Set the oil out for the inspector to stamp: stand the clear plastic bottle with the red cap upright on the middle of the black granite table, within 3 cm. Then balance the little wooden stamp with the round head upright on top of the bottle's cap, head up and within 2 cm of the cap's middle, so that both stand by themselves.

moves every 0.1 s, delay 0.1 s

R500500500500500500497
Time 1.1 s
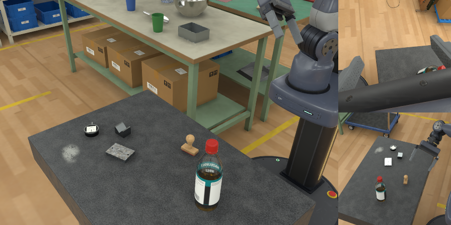C535 R586591460528563428430462439110e645528528

R495504497500502499500
R489510492501506498495
R481516487502510496500
R475521482503514495495
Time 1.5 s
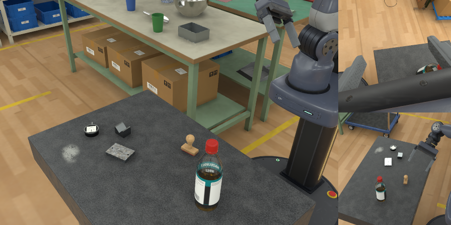C535 R582594457525563427426464443102e643527528

R472524480503516494500
R471525479503517494495
R470525480503517495500
R471525480503516495495
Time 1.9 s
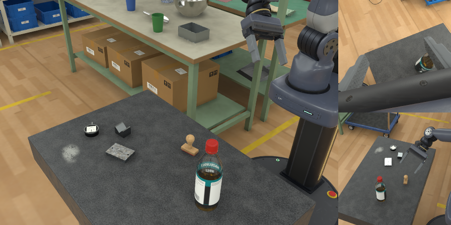C535 R572604450516565425413473458092e633527524

R471526480503516495500
R470526480503517494495
R471525480503517494500
R471525480503517495495
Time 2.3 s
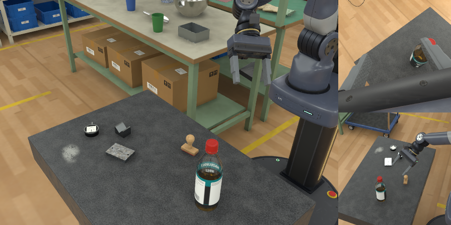C535 R559615441503568427404482479082e621529517

R472526480503517495500
R472527480503516495500
R473527481503516494500
R474528481503517494500
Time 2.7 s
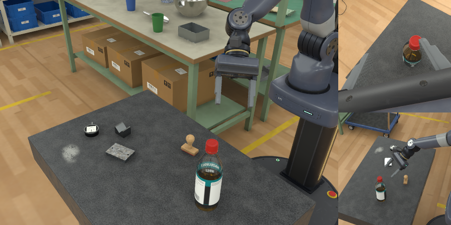C535 R546628431490572431400492505077e610533509

R478528482503516495500
R483526484502514496497
R488521488502511497497
R493516492501508497500
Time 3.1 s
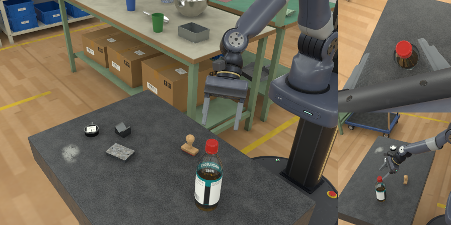C535 R537640424481576438404499527074e600539499

R497509497500505498500
hold
hold
hold
hold
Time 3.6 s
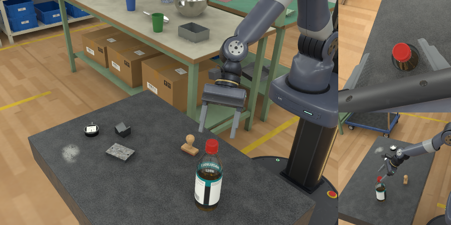C535 R535644422479577439406501533074e598541496

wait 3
R498508499
R495518496500501500487
R493524494
R494525494500501500486
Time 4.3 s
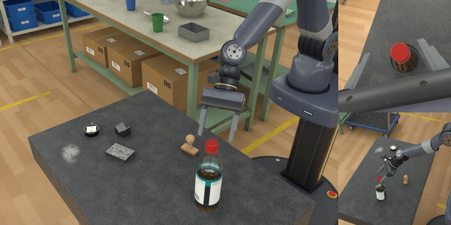C535 R534648421479577439406501533068e596543494

R495521496
R496514497500501501500
R498506499
R500501501500500500500
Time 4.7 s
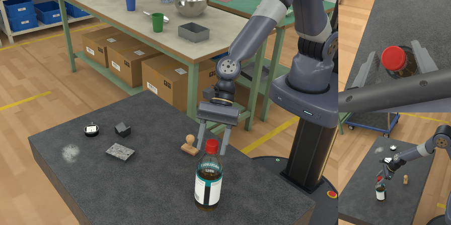C535 R532656419478577440406500534054e590548489

hold
R500499501
R501499501500500500471
hold
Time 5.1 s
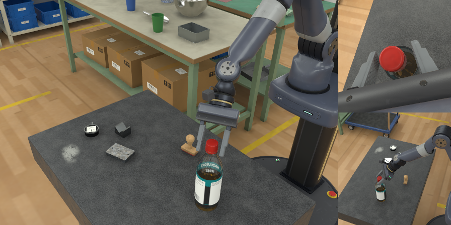C535 R532657419478577440406500535054e590549489

hold
hold
hold
hold
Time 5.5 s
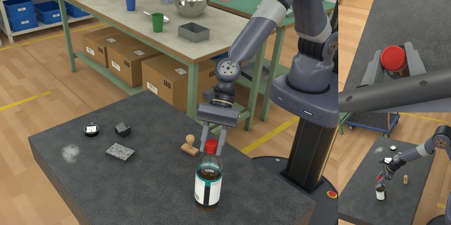C535 R532657419478577440406500534034e590549489

R500498501
R499489501
R498477503
R491468510500502500500
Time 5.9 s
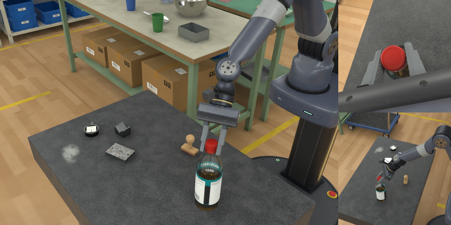C535 R532657419478577440406500534033e591548490

R482465519500505500500
R470471529500508501500
R462480536499510501500
R458490539499511500500
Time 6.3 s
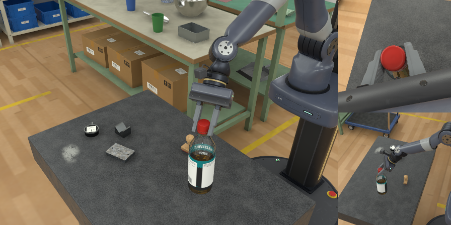C535 R526644424475577441408500539033e594543497

R458495540500512500500
R458499540500512500500
R459502539500512501500
R460508538500511500500
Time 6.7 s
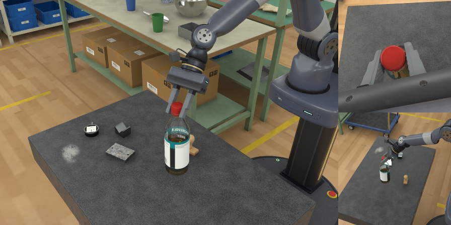C535 R506641443465577447417501556033e588544503

R464513534500509500500
R474521526
R485524516500502501500
R494521508
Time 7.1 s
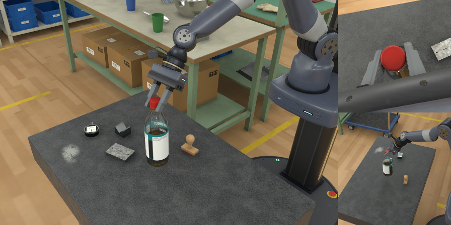C535 R491648457459577451424501565033e579550506

R499515503
R501508501
hold
hold
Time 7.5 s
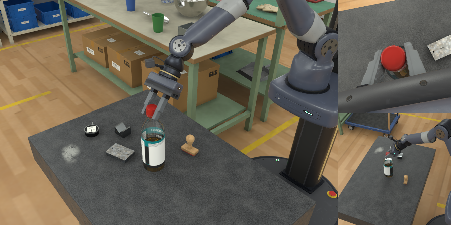C535 R489655459458577452425500566033e575554506

R502498500
hold
hold
hold
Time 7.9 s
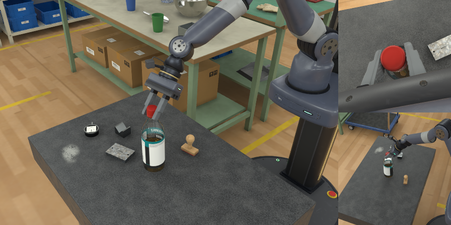C535 R489655459458577452425500566033e575554506

R502498500
hold
hold
hold
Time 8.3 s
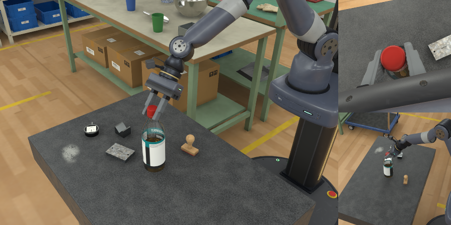C535 R489656459458577452425500566033e575554506

R501499501
R501501501
R501503501
R501503501
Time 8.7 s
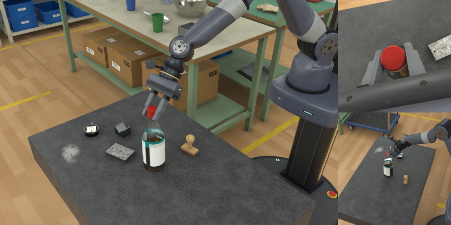C535 R489656459458577452425500566033e575554506

R501501501
R501501501
R501501501
R501498501
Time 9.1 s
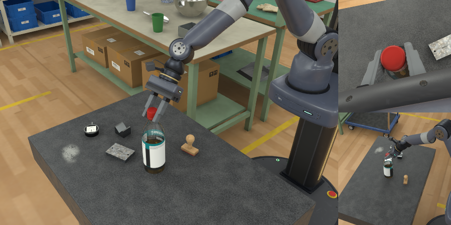C535 R489657459458577452425500566033e574555506

hold
hold
hold
hold
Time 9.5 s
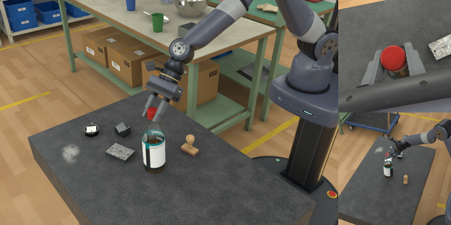C535 R489657459458577452425500566033e574555506

hold
R501499500500500500525
hold
hold
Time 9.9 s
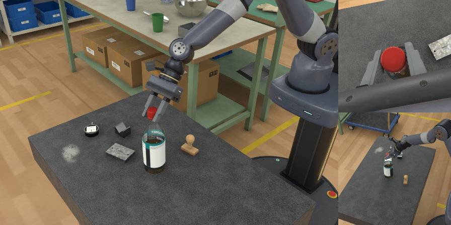C535 R489657459458577452425500566035e574555506

hold
hold
hold
hold
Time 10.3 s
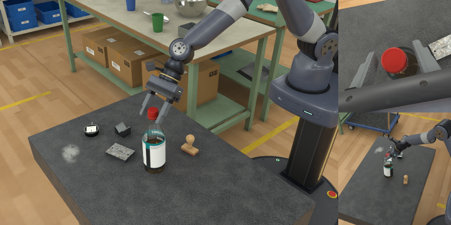C535 R489657459458577452425500566058e574555506

hold
R506496507500500500508
R513492515500500500517
R520489524
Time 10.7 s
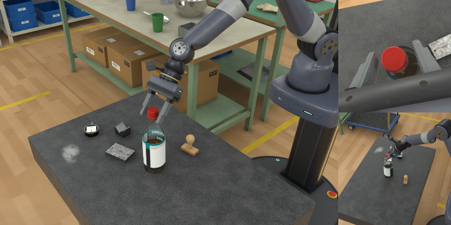C535 R490657460458577452425500566060e575554506

R526489530
R532497531500501500500
R536507530501501500500
R536519524501501499500
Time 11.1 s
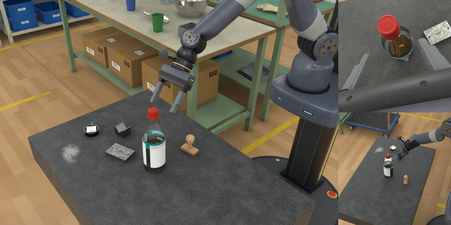C535 R501654471457577452425500566075e582546513

R534528519501501499500
R533535516
R532537514501501500500
R528537512
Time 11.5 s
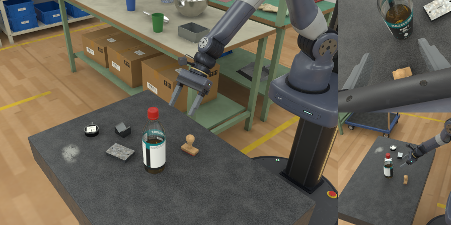C535 R514663479457578453426500567075e583545515

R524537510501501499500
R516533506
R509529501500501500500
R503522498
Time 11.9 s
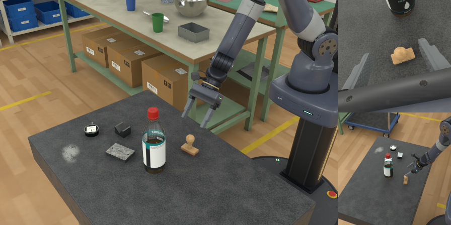C535 R526680484457578455427500569075e575552514

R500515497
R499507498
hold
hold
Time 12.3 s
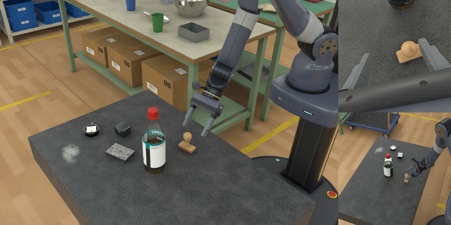C535 R527687483457578455428500569075e569558512

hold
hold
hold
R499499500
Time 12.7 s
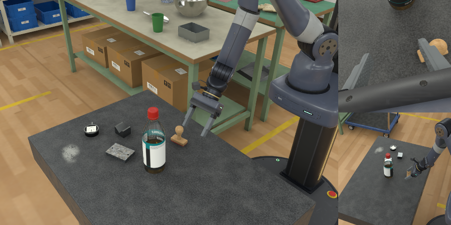C535 R527687483457578455428500569075e570558512

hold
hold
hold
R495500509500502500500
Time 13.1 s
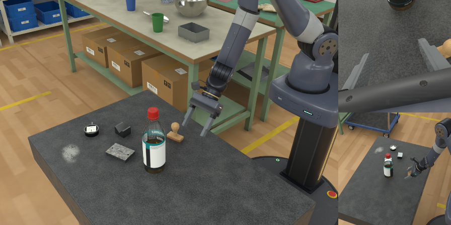C535 R526687483457578455428500569075e570558512

R488500519500504500500
R480500528500506500500
R475502533500508500500
R473510530500509500500
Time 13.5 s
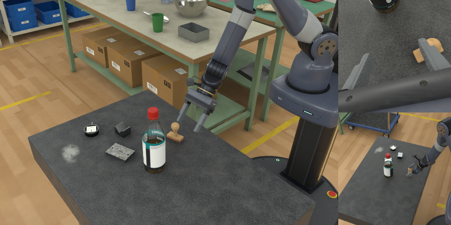C535 R520687492454578458433500574075e568559517

R474519521500508500495
R479524508501506500500
R486524499501503500494
R492519495
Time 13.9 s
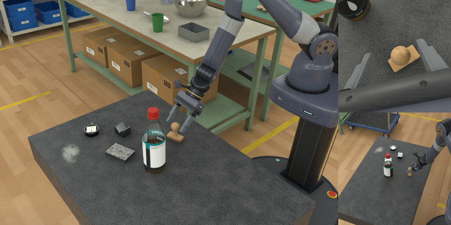C535 R510696499450579463440500580068e562566521

R495513496
R498506498
hold
hold
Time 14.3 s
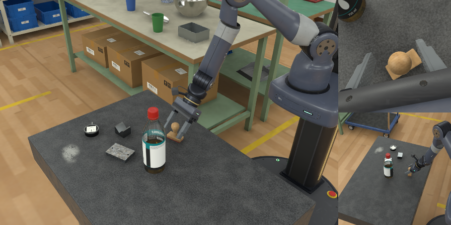C535 R508701497450579463441500580068e558572520

hold
R501499505
R501499508500500500460
R501499506500500500460
R500499502500500500460
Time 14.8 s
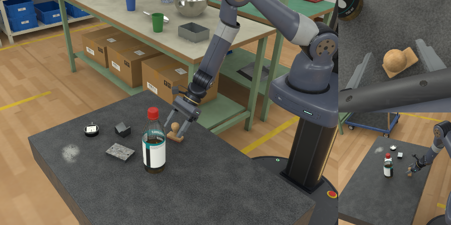C535 R508701499450579464441500580063e558572521

R500499500500500501465
hold
hold
hold
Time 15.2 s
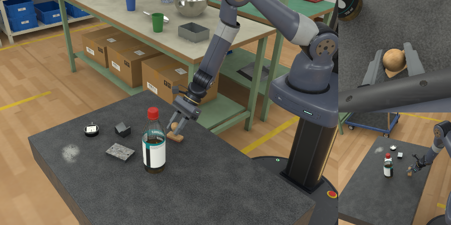C535 R508701499450578464441499580031e558572521

hold
R501498500
R501488500500500500504
R500476500
R499462498
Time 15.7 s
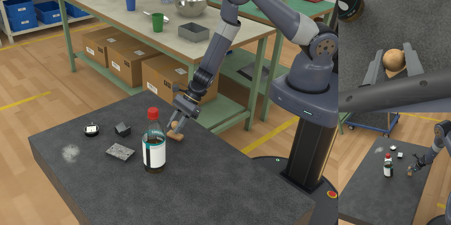C535 R508699499450578463441499580030e559571521

R499453495499499500500
R498448491499497500500
R496446488500495500500
R495445485500495500500
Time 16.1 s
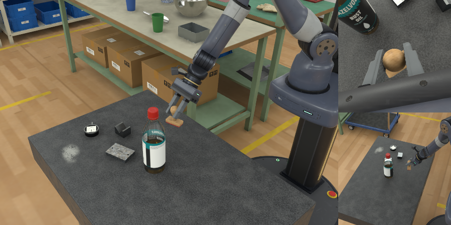C535 R507681497450578462439500579030e570556521

R494447483500495499500
R493448481500495499500
R493449481500495500500
R492449478500495500500
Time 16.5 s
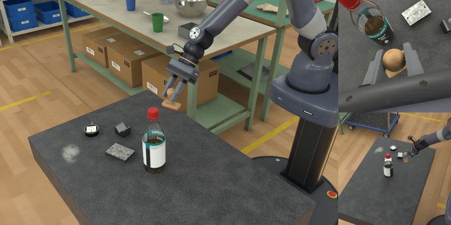C535 R503655489454578458433500574030e583544520

R490451475500495500500
R487455471500495500500
R485462467499495500500
R483476461
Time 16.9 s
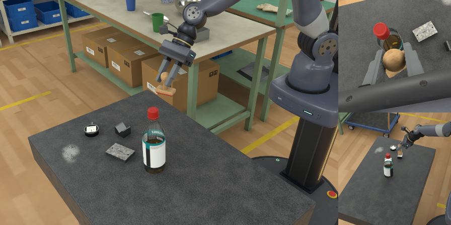C535 R498635477457579455427499569030e591540517

R482490459499498500500
R484504464
R488513474
R493516486
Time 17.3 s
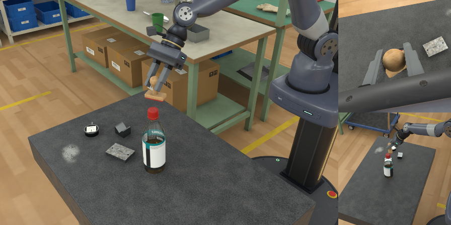C535 R490633461459579454425500566030e587543511

R498514495
R501508500
R501503501
hold
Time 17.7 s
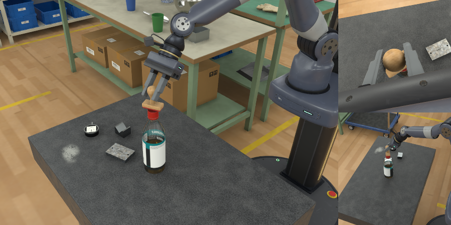C535 R489638459459578453425500567030e583547508

hold
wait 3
R501498501
hold
R501499501
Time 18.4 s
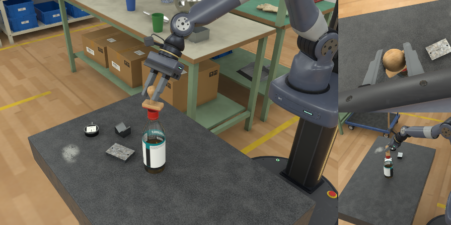C535 R489638459459578453425500567030e583547508

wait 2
R501501501
R501503501
R501504501
R501503501
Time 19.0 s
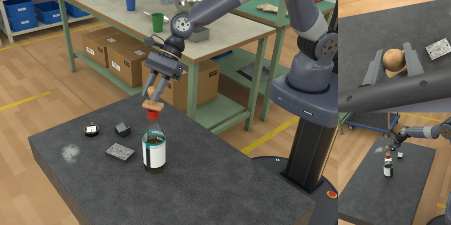C535 R489638459459578453425500567030e582547508

R501503500
R500503500
R501499501
hold
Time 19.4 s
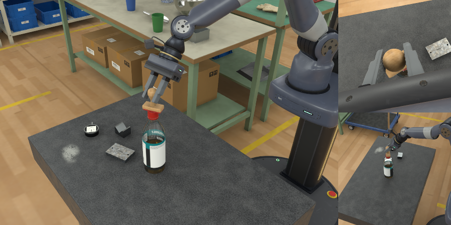C535 R489640459458578454425500567030e582547508

hold
R500499500
hold
hold
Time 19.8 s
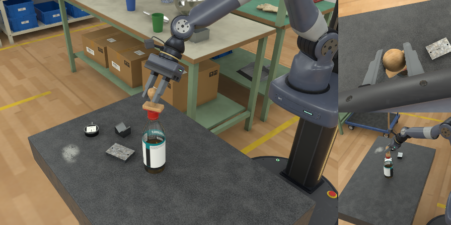C535 R489640459459578453425500567030e582547508

R501499500500500500522
hold
hold
hold
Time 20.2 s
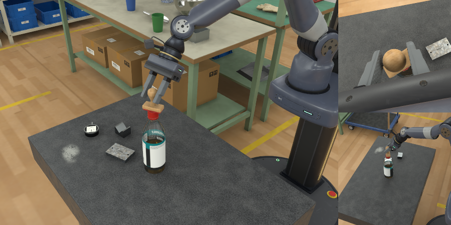C535 R489640459459578454425500567044e582547508

R501499501500500500513
R503495504
R507488508500500500514
R511480512
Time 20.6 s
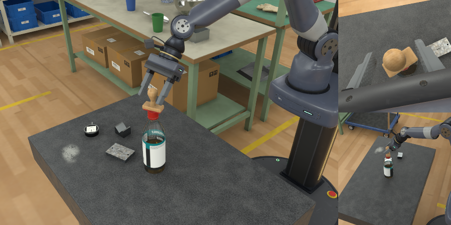C535 R489639460459578454425500567065e583547508

R515474516
R517468519
R519466521
R518468520
